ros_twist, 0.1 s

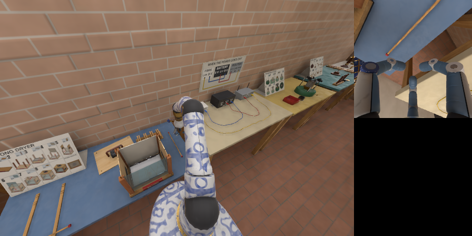R 568 -215 877, -8 -8 -99, 26 -96 6, 31, tips 0 -25 133, 20 11 133, -20 11 133. Base. Camera 14 112 1616, 66 -35 -67, -47 -88 0

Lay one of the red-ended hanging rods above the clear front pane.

twist: {linear: {x: 0.049, y: 0.085, z: -0.247}, angular: {x: 0.16, y: -0.17, z: -0.64}}
gripper: {position: 0.030}
thumb: {thumb_x: 0.000, thumb_y: 0.000, thumb_z: 0.000}
index: {index_x: 0.000, index_y: 0.000, index_z: 0.000}
middle: {middle_x: 0.000, middle_y: 0.000, middle_z: 0.000}
cmd_vel: {linear: {x: 0.000, y: 0.000}, angular: {z: 0.00}}
